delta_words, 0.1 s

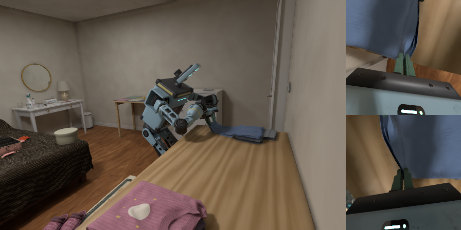R 302 491 1619, 37 93 3, 83 -31 -47, 6. L 368 490 1737, 16 93 -32, -83 31 47, 4. Base. Camera 1333, -1 24 97, 100 4 0

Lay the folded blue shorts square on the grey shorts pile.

R right 8 up 27 near 4 tipaway 1 tipleft 1 open 2 L right 8 up 26 near 5 tipaway 1 tipleft 1 open 2
